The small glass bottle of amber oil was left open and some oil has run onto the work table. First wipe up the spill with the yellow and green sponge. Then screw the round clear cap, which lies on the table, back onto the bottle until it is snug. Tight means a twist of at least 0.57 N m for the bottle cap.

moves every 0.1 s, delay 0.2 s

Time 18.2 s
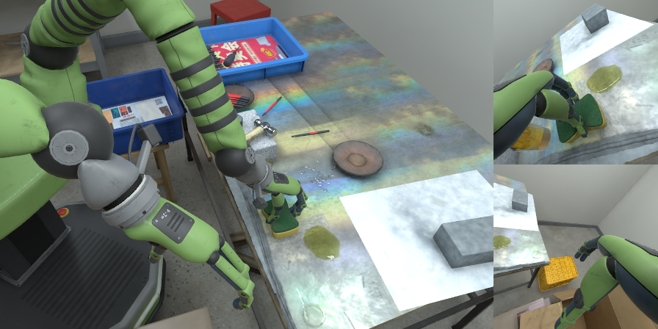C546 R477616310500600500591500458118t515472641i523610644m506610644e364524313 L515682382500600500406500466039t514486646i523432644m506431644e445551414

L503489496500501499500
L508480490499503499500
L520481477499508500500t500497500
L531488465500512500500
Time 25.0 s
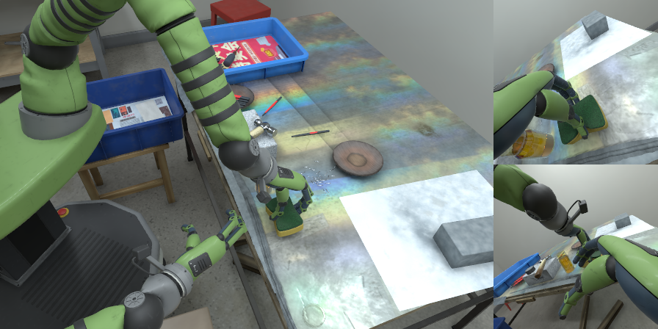C546 R474665365497544590596477515089t515489643i523592644m506593644e369637265 L517678382501600500406501467043t515488646i523430645m506430645e445549416

hold
hold
hold
hold
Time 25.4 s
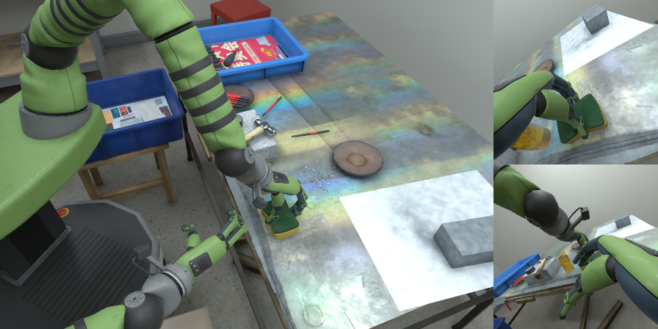C546 R474665365497544590596477515089t515489643i523592644m506593644e369637265 L516681382500600500406500466043t515488646i523430645m506429645e444551413

Lt500501500i500499499m500499499
Lt500510499i500490500m500490500
Lt500515498i500485499m500486499
Lt500513498i500488499m500488499
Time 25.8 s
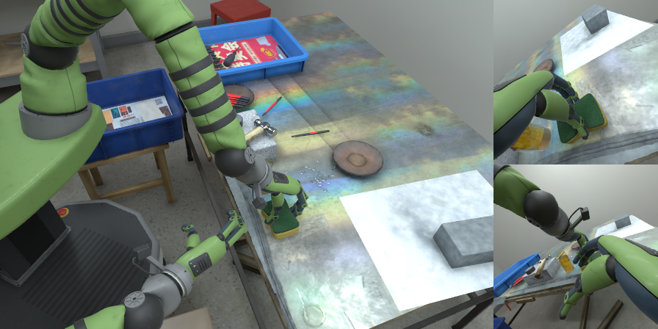C546 R474665365497544590596477515089t515489643i523592644m506593644e369637265 L516681382500600500406500466045t515489646i523429645m506428645e445551413

Lt500509498i500492499
Lt500505499i500498500m500498500
Lt500503499
hold
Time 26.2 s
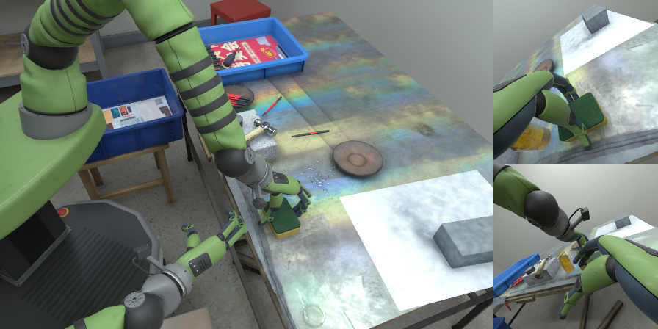C546 R474665365497544590596477515089t515489643i523592644m506593644e369637265 L515681382500600500406500466077t515506644i523413643m506413644e445551413

Lt500498500
hold
hold
L500497500t500499500
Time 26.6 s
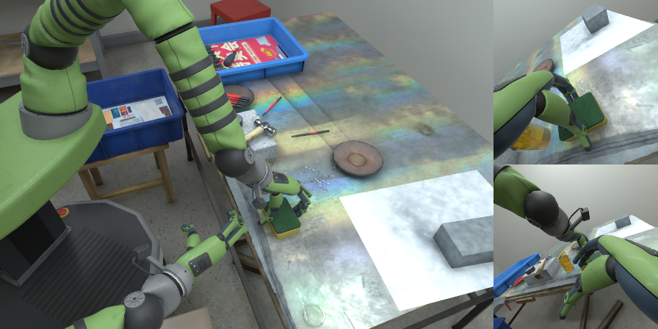C546 R474665365497544590596477515089t515489643i523592644m506593644e369637265 L515681382500600500406500466077t515506644i523413644m506413644e445551413

L500487500
L500476498t500499500i500501500
L502466489499501500500t499500500m500501500
L505465476499503501500i500502500m500502500
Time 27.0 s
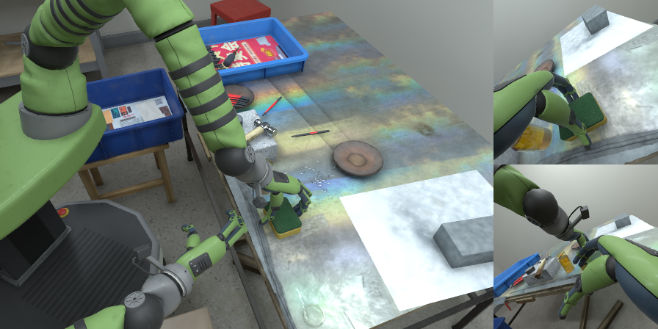C546 R474665365497544590596477515089t515489643i523592644m506593644e369637265 L516679382500600500406500466075t515504644i523414644m506413644e444550414

L509473460499506501500
L512484449500507502500t500499500i500502500m500502500
L513493441500508502500t500496501i500502500
L514497438500508502500t500498500i500502500m500502500
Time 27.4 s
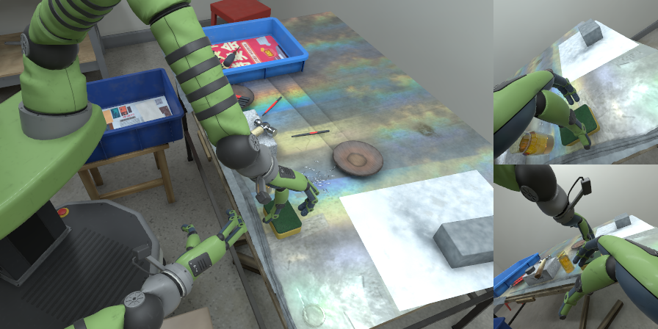C546 R474665365497544590596477515089t515489643i523592644m506593644e369637265 L518669373499600500405499470073t515504644i523415644m506415644e443547417

L514497438499509501500t500497501i500502500
L514497439499509501500t500494501i499505499m500503499
L514497439499509501500t500499501i500501500m500501500e512541478
L514497440499508501500t500496501i500503500m500502500
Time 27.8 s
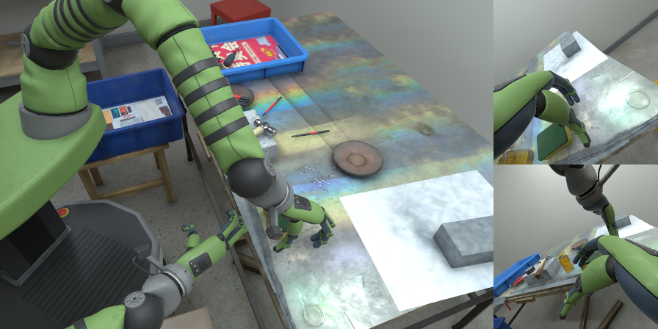C546 R474665365497544590596477515089t515489643i523592644m506593644e369637265 L522668352497600500402497480067t515500645i523418644m506417644e446556410

L513497445499508501500t500502499i500499500
L511497452499507500500
L508498465499505500500i500499500
L505498477499503500500
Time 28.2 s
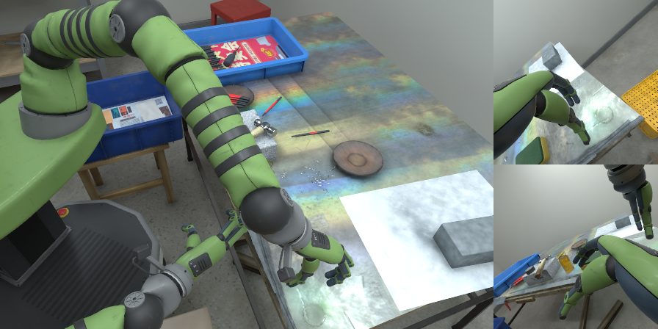C546 R474665365497544590596477515089t515489643i523592644m506593644e369636265 L527667331495600500401495490063t515498645i523420643m506419644e450570402

L503499489
hold
hold
L499499501
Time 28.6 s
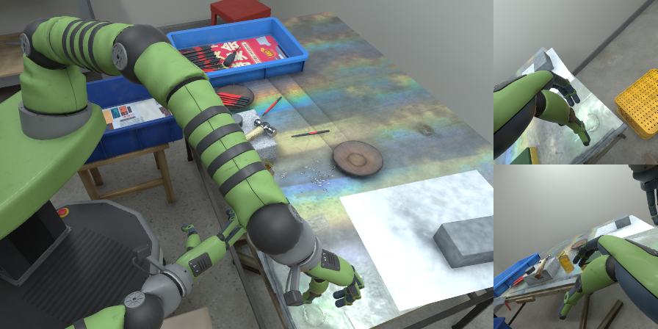C546 R474665365497544590596477515089t515489643i523592644m506593644e369636265 L529667323495600500400495493064t515498645i523419643m506419644e450580396

hold
R501500502 L499501501
R508501507 L499510501
R517502514 L499522501t500499500
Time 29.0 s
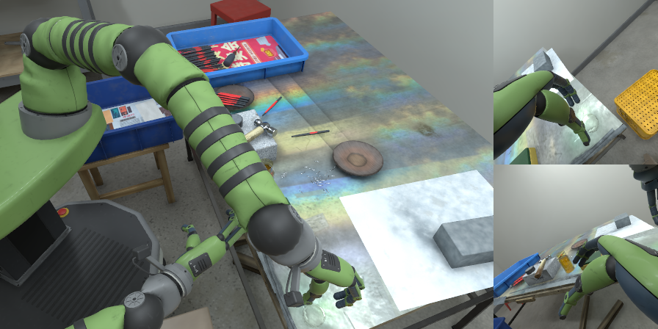C546 R474665365497544590596477515089t515489643i523592644m506593644e369637265 L529667323495600500400495493064t515498645i523419643m506419644e450581396

R530504524 L499533501i500501500m500501500
R541506532 L499537501
R548508537 L499532502
R551508539 L499524502t500497500i500502500m500503500
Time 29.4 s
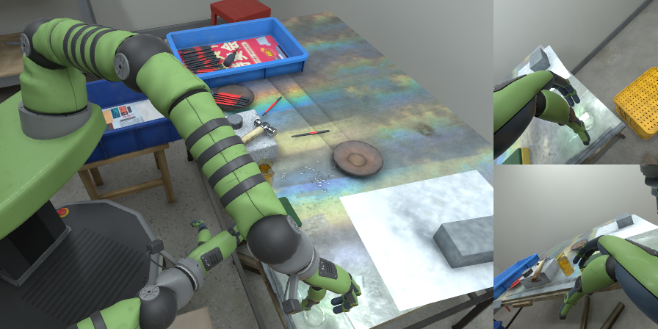C546 R480666370496544590596477515089t515489643i523592644m506593644e374637268 L529675323495600500400495493062t515497645i523420643m506420644e450584395

R552509540 L500513501t500492501i500508500m500508500
R552508540 Lt500488501i500512500m500512500
R549508538 Lt500489501i500512500m500512500
R543507533 Lt500499500i500504500m500501500
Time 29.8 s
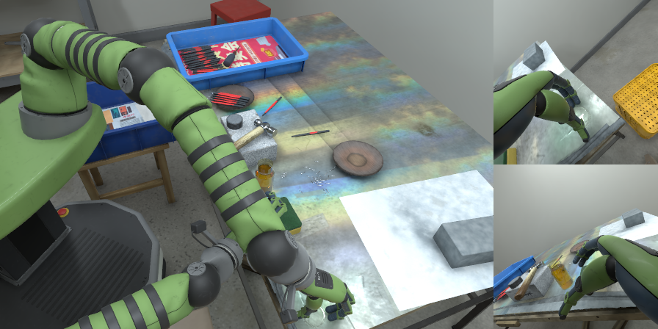C546 R496669381496544590596477516089t515489643i523592644m506593644e391640282 L529683323495600500400495493055t515493646i523423644m506424644e450589393

R533505525 Lt500497501i500500499m500500499
R522503517 L498499501t500495501i500500499m500501499
R511501509
Li499502500
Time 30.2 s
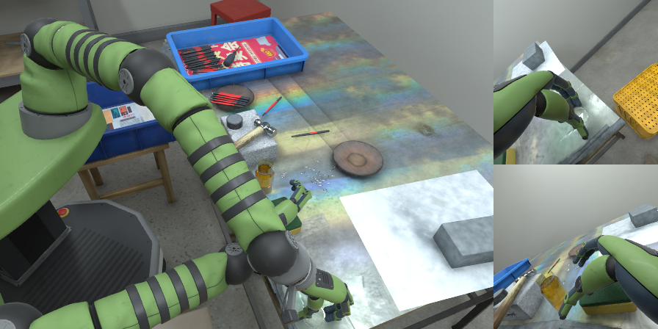C546 R513672393496544590596477516089t515489643i523592644m506593644e404642298 L529683323495600500400495493044t515489646i523430643m506429644e450590393

hold
hold
hold
hold
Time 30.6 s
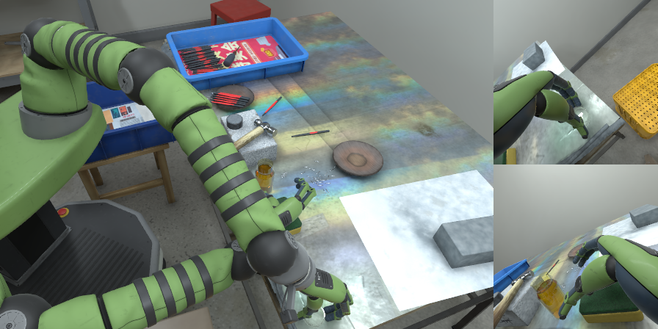C546 R515672395496544590596477515089t515489643i523592644m506593644e407642302 L529683323495600500400495493043t515488647i523429644m506429644e450590393

hold
R500498500
hold
hold
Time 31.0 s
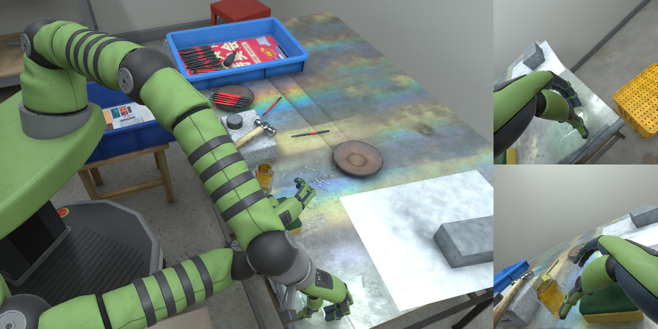C546 R514672395497544590596477515089t515489643i523592644m506593644e406642302 L529683323495600500400495493043t515488647i523429644m506429644e450590393

hold
R494504508e498508502 L499487502500499500500
R488509515 L498474505500496500500
R483513522 L496460513500488500500
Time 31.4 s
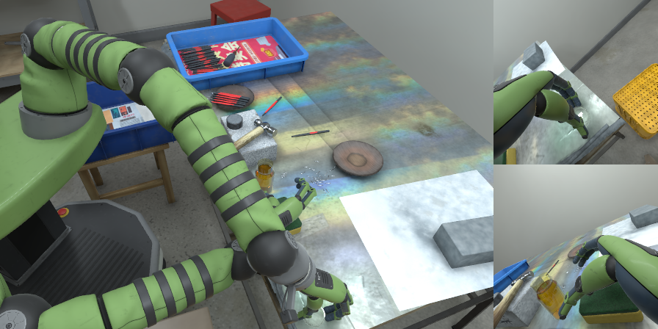C546 R515672395497544590596477515089t515489643i523592644m506593644e407642302 L529683323495600500400495493043t515488647i523429644m506429644e450590393

R482513524 L493456522500479500500
R483512524 L492455530500471500500
R484510523 L491456534500467501500e495473508
R486508520 L490457536500465501500
